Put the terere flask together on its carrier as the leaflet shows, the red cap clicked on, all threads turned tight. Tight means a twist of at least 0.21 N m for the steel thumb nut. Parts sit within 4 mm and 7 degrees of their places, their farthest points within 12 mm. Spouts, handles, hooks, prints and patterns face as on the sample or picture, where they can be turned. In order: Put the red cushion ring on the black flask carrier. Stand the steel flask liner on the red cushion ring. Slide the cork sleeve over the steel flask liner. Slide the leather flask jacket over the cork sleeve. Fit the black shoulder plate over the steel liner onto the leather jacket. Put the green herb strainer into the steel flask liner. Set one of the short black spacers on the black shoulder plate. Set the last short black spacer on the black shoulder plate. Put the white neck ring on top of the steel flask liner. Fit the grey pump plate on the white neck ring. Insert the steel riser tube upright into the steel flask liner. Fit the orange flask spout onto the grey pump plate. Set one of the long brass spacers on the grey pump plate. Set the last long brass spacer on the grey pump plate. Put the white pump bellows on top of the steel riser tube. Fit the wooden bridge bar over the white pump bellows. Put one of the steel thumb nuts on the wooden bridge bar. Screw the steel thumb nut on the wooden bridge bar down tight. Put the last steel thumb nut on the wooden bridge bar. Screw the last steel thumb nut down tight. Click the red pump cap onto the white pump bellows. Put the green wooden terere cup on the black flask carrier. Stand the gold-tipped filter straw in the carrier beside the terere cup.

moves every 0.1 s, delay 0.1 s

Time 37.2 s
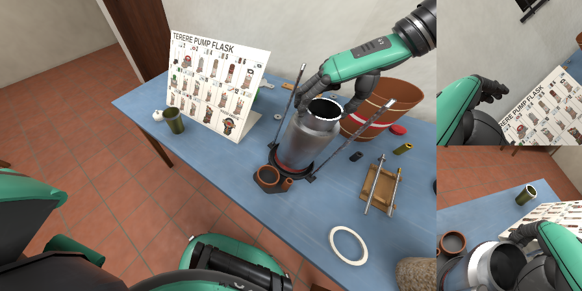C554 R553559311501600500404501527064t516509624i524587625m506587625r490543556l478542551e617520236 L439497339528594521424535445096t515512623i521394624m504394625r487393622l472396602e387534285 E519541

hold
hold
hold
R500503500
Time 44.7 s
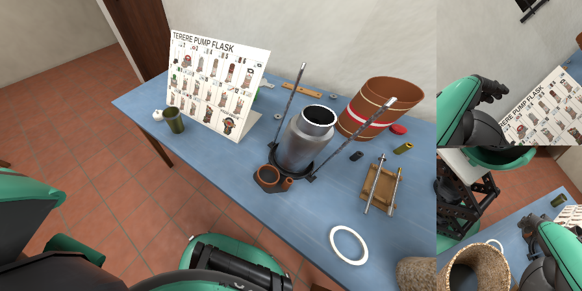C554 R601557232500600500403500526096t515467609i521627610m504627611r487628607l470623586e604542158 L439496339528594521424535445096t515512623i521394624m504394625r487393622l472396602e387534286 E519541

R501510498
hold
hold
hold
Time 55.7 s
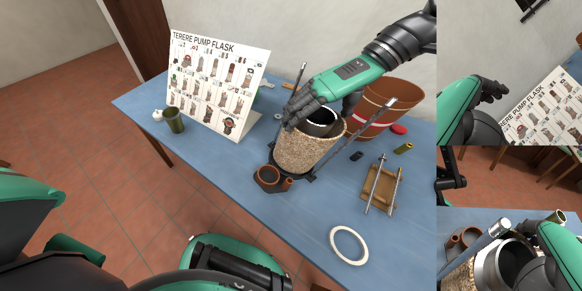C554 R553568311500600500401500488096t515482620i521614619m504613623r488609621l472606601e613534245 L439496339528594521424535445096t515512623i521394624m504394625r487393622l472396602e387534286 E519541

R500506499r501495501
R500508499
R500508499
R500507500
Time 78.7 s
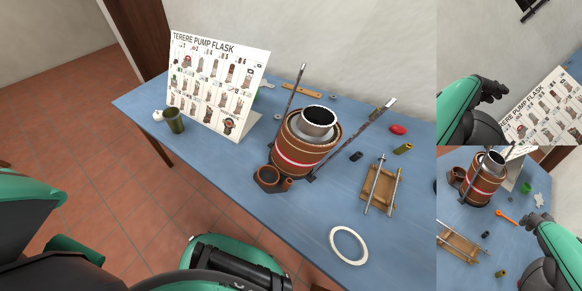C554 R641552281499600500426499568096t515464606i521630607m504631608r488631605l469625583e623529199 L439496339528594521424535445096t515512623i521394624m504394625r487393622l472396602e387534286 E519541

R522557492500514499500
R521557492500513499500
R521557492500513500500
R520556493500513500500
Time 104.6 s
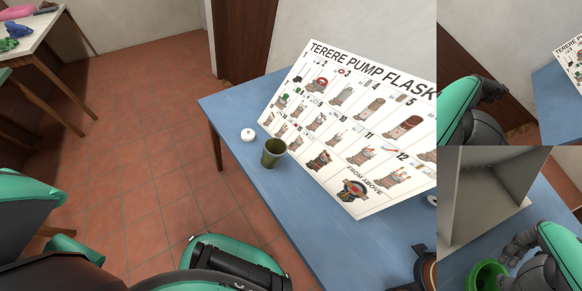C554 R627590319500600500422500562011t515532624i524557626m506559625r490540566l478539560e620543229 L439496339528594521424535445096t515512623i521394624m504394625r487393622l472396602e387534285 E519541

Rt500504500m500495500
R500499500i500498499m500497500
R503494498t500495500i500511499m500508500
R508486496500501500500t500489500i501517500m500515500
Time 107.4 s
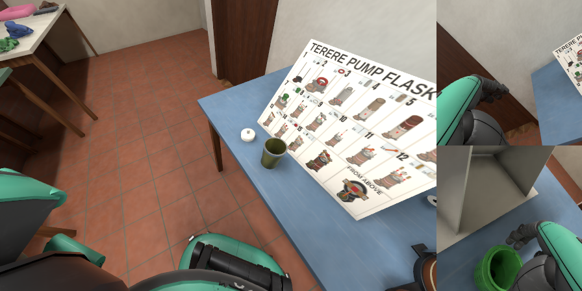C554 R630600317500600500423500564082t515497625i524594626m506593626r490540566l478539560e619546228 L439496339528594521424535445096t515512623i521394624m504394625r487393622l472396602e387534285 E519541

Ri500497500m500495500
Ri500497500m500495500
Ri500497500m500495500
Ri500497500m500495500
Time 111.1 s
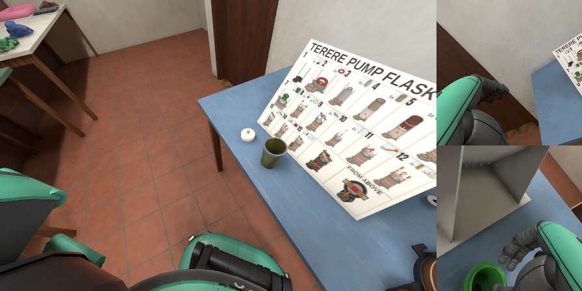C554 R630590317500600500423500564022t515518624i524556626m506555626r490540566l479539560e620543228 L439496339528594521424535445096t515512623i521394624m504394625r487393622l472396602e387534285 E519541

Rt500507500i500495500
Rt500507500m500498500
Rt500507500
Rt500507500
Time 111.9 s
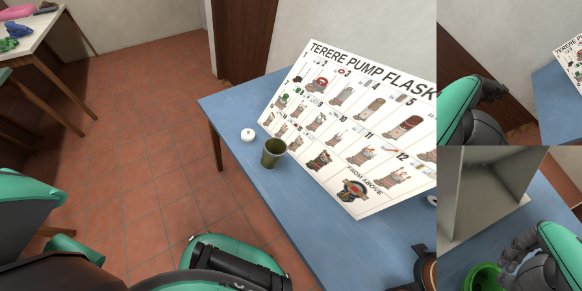C554 R630589317500600500423500564007t515534624i524554626m506556625r490540566l479539560e620543228 L439496339528594521424535445096t515512623i521394624m504394625r487393622l472396602e387534285 E519541

R510499492t500484500i500517500m500518500
R505514496t500482500i500521500m500518500
R502514498t500482500i499519500m500518500
Rt500482500i500519500m500517500
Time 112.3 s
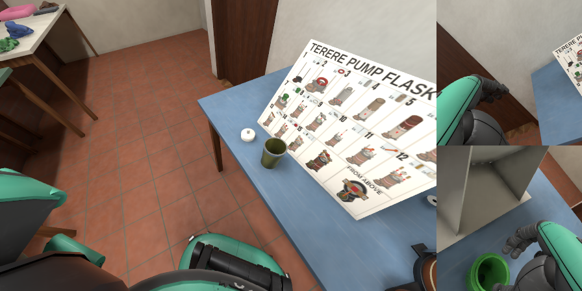C554 R634590314500600500423500564049t515515625i524578625m506579626r490540566l479539560e620543226 L439496339528594521424535445096t515512623i521394624m504394625r487393622l472396602e387534286 E519541

Rt500482500i500515500m500517500
Rt500487500i500513500m500513500
hold
R500502500
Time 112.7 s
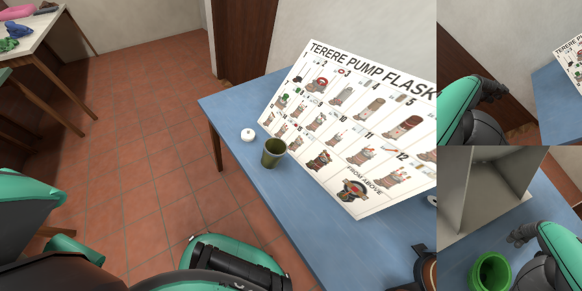C554 R634590314500600500423500564091t515494625i524599626m506599626r490540566l479539560e620544226 L439496339528594521424535445096t515512623i521394624m504394625r487393622l472396602e387534286 E519541

R500508501
R500514501500501500500
R499517500
R500517499
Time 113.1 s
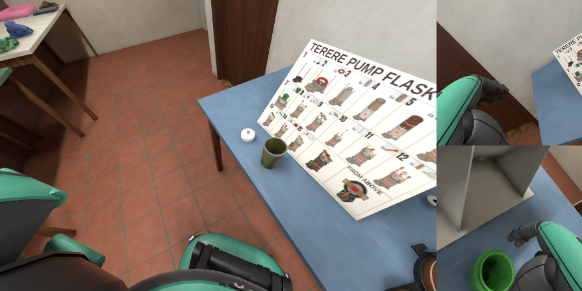C554 R634594314500600500424500564093t515493625i524601626m506601626r490540566l479539560e620545226 L439496339528594521424535445096t515512623i521394624m504394625r487393622l472396602e387534285 E519541

R500515500
R500513500
hold
hold
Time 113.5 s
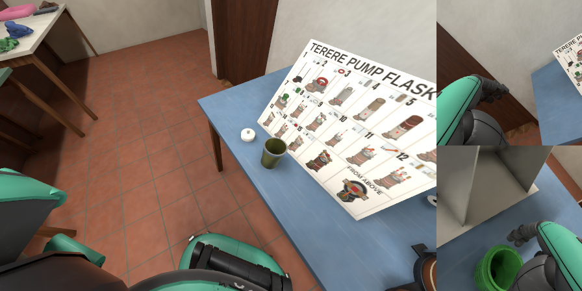C554 R634601314500600500424500564093t515493625i524601626m506601626r490540566l479539560e619547227 L439496339528594521424535445096t515512623i521394624m504394625r487393622l472396602e387534285 E519541

hold
R500500499t500502500i500497500m500498500
Rt500503500i500495500m500496500
Rt500503500
Rt500503500i500496500m500496500
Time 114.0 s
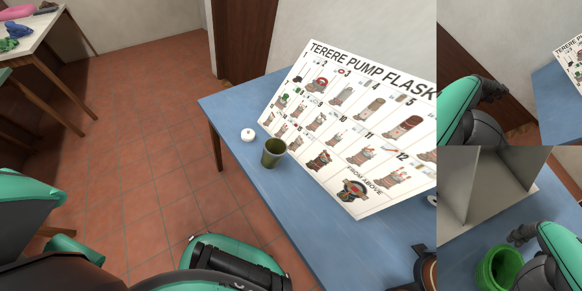C554 R634601314500600500424500564088t515495625i524597626m506599626r490540566l479539560e619547227 L439496339528594521424535445096t515512623i521394624m504394625r487393622l472396602e387534285 E519541

Rt500503500i500496500m500496500
Rt500503500i500496500m500496500
Rt500503500i500496500m500496500
Ri500496500m500495500
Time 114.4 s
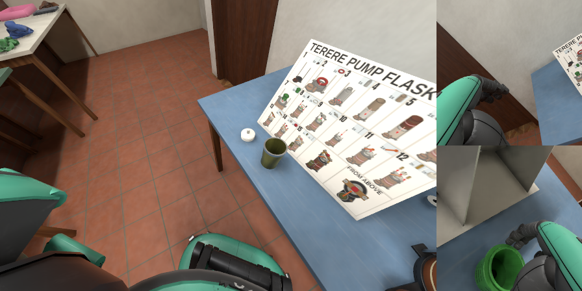C554 R634601314500600500424500564079t515499625i524592626m506594626r490540566l479539560e619547226 L439496339528594521424535445096t515512623i521394624m504394625r487393622l472396602e387534285 E519541

Rt500503500i500496500m500495500
Ri500496500m500495500
Rt500502500i500496500m500495500
Rt500498500i500496500m500499500
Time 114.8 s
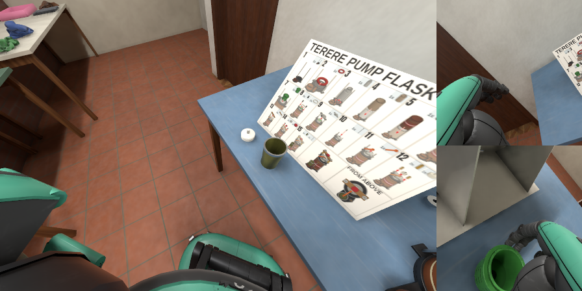C554 R634601314500600500424500564070t515502625i524587626m506588626r490540566l479539560e619547226 L439496339528594521424535445096t515512623i521394624m504394625r487393622l472396602e387534285 E519541

Rt500502500i500499500m500499499
Rt500511500i500498500m500496499r500500498l500500498
Rt500518500i499495500m500492499r500500497
Rt500517500i499493500l501500497
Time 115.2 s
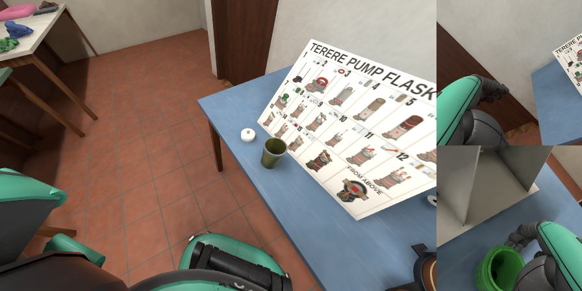C554 R634601314500600500424500564068t515504625i524586626m506586625r490540565l479539559e619547226 L439496339528594521424535445096t515512623i521394624m504394625r487393622l472396602e387534285 E519541

Rt501517500i499491500m500490499r500500497
Rt501516499i500489499m500491499r500500497l501500498
R500497500r500500497l500500498
R500489500r500500497l500500498
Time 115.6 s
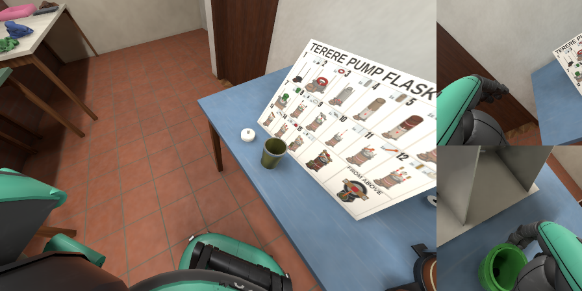C554 R634601314500600500424500564062t515506625i524584625m506583625r491540561l479539556e619547226 L439496339528594521424535445096t515512623i521394624m504394625r487393622l472396602e387534285 E519541

R500480500
R500475500t501518499i499493500m500493499r500501497l500501498
R499477500
R499486500
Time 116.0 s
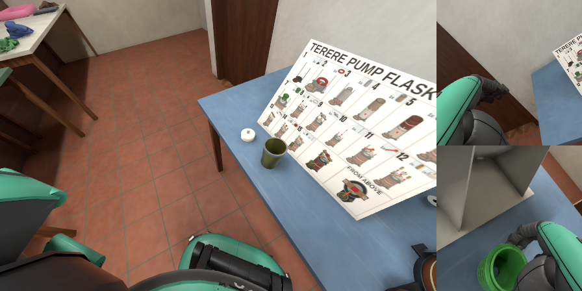C554 R634593314500600500424500565062t515506625i524583625m506582625r491541558l479540553e620545226 L439496339528594521424535445096t515512623i521394624m504394625r487393622l472396602e387534286 E519541

Rt501517499r499501499l500501498
hold
hold
R500500500i499492500r500501499
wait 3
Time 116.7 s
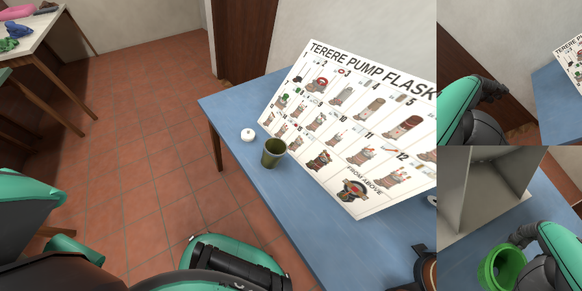C554 R634591314500600500424500564062t515506625i524583625m506583625r490542556l478541551e620544226 L439496339528594521424535445096t515512623i521394624m504394625r487393622l472396602e387534285 E519541

hold
R500488500
R500474500e502489500
R500456500e502483501
R500444499e501481504
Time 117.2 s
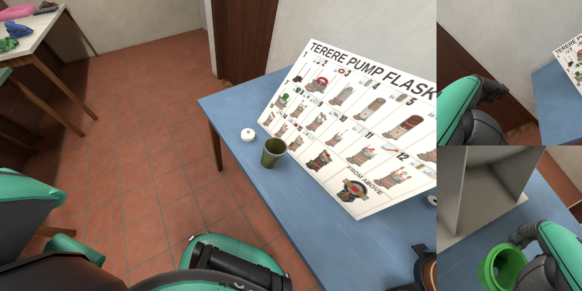C554 R634584314500600500424500564062t515506625i524583625m506583625r490542556l478541551e620542226 L439496339528594521424535445096t515512623i521394624m504394625r487393622l472396602e386533285 E519541

R500436499e499479508
R499434499e497478511
R499433500500500501500e495475516
R499434500e493472519
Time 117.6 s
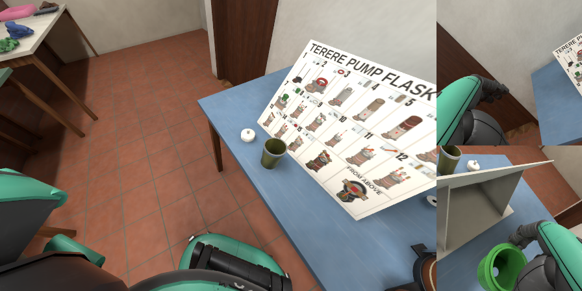C554 R634557314500600500424500565062t515506625i524583625m506583625r490542556l478541551e620534229 L439497339528594521424535445096t515512623i521394624m504394625r487393622l472396602e386534285 E519541

R499434501
R496435501500501500500
R483440503499506499500
R468449505499512499500
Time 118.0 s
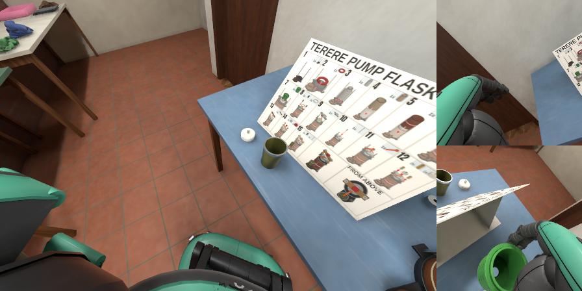C554 R632529314500600500425499566062t515506625i524583625m506583625r490542556l478541551e616521238 L439496339528594521424535445096t515512623i521394624m504394625r487393622l472396602e386533285 E519541

R452466508498518499500
R442483511498523499500t502517500r500501500e507503486
R437495512498525499500e506503488
R435499512498525500500e502500495
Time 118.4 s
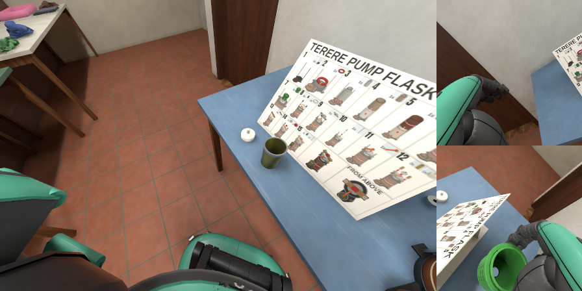C554 R612517319502600497446503584063t516506625i524583625m506583625r490543556l478541551e616518236 L439497339528594521424535445096t515512623i521394624m504394625r487393622l472396602e386534286 E519541

R434501512498526500500
R434500513498526500500
R435499513498525501500
R439499511498523501500
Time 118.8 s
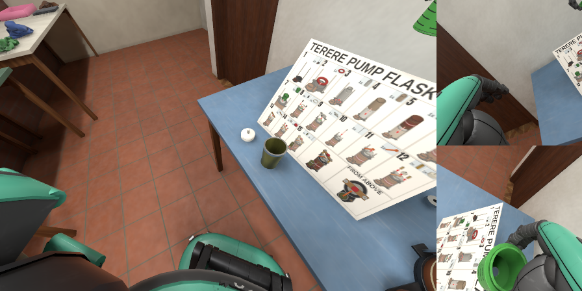C554 R584517324501600494480506598062t516506625i524583625m506583625r490543556l478541551e615516238 L439496339528594521424535445096t515512623i521394624m504394625r487393622l472396602e386534285 E519541

R453500508498519501500e484485521
R467499506499514501500
R484499503
R495500500500502500500
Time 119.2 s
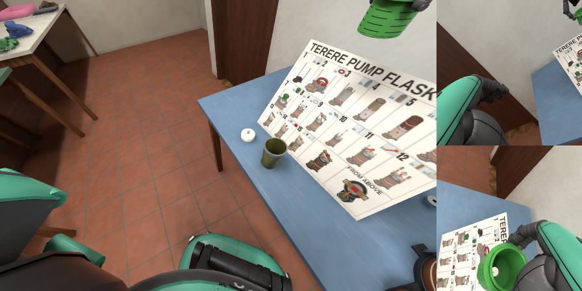C554 R566517327499600492505508600062t516506625i524583625m506583625r490543556l478541551e609511246 L439497339528594521424535445096t515512623i521394624m504394625r487393622l472396602e387534285 E519541

hold
hold
hold
Rt500517499 B499500494
R500500500 B497501484
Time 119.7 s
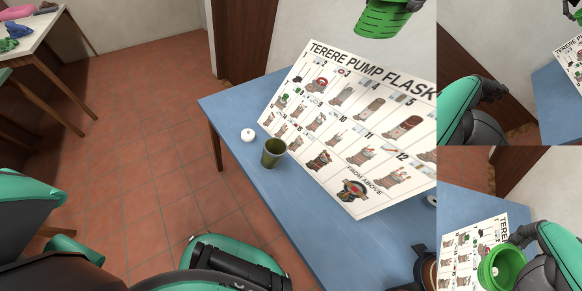C554 R566517327499600492505508600062t516506625i524583625m506583625r490543556l478541551e608510247 L439497339528594521424535445096t515512623i521394624m504394625r487393622l472396602e386534285 E519541

B495502471
B494504460
B492504450
B490505441
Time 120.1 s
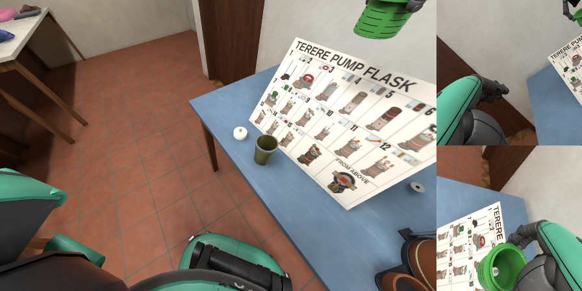C554 R566518327499600492505508600062t516506625i524584625m506583625r490543556l478541551e608510247 L439496339528594521424535445096t515512623i521394624m504394625r487393622l472396602e386534285 E519541

B489505433
B488506427
B488507423
B487507421
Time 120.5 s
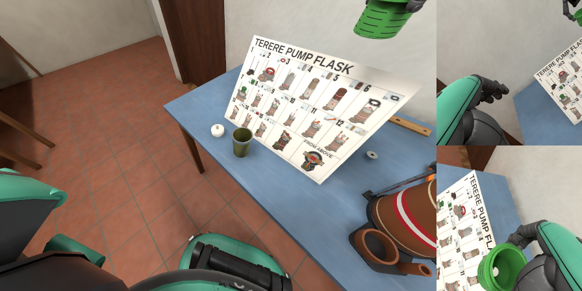C554 R566518327499600492505508600062t516506625i524584625m506583625r490543556l478541551e608510247 L439496339528594521424535445096t515512623i521394624m504394625r487393622l472396602e386534285 E519541

B487507420
B487507421
B488507423
B489506428
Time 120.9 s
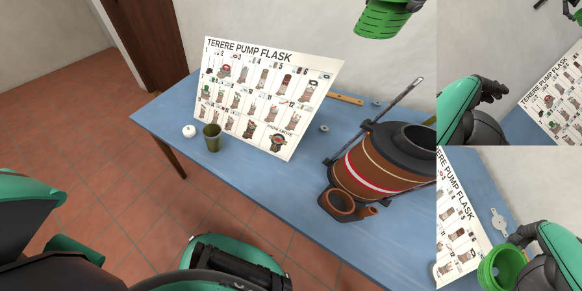C554 R566518327499600492505508600062t516506625i524584625m506583625r490543556l478541551e608510247 L439496339528594521424535445096t515512623i521394624m504394625r487393622l472396602e386534285 E519541

B490505435
B491504444
B492503454
B494503464
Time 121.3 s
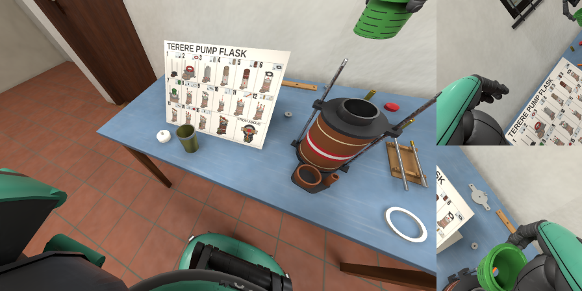C554 R566518327499600492505508600062t516506625i524583625m506583625r490543556l478541551e608510247 L439497339528594521424535445096t515512623i521394624m504394625r487393622l472396602e386534285 E519541

B496502475
B498501487
hold
hold
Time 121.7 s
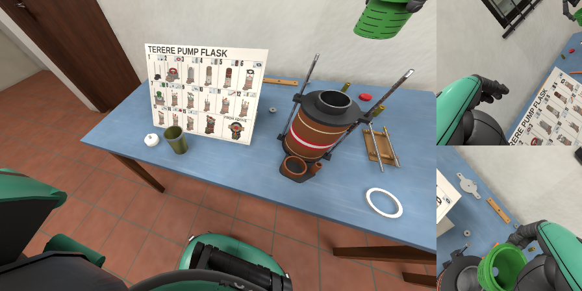C554 R566517327499600492505508600062t516506625i524583625m506583625r490543556l478541551e608510247 L439497339528594521424535445096t515512623i521394624m504394625r487393622l472396602e387534286 E519541

hold
hold
R501508499
R503519498
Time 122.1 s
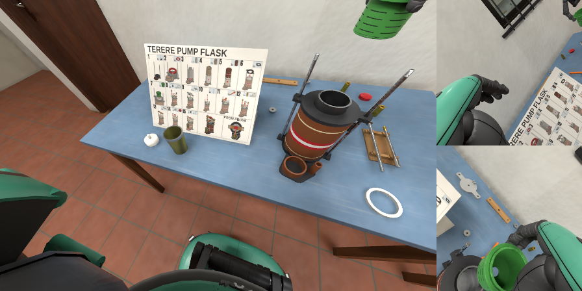C554 R566518327499600492505508600062t516506625i524583625m506583625r490543556l478541551e608510247 L439496339528594521424535445096t515512623i521394624m504394625r487393622l472396602e386534285 E519541

R505533497500501500500
R504543497
R502548497500501500500
R500545498e509517490
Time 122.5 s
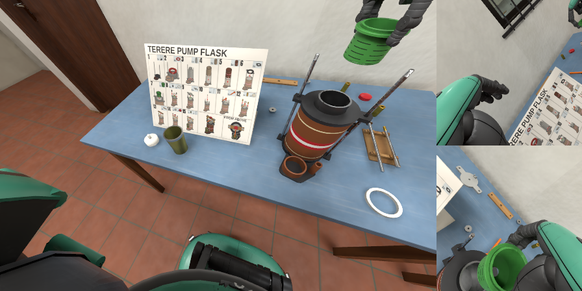C554 R567530326499600492506508599062t516506625i524584625m506583625r490543556l478541551e612517244 L439497339528594521424535445096t515512623i521394624m504394625r487393622l472396602e386534285 E519541

R499536499499500500500t499517499
R499525500
R499513500
hold
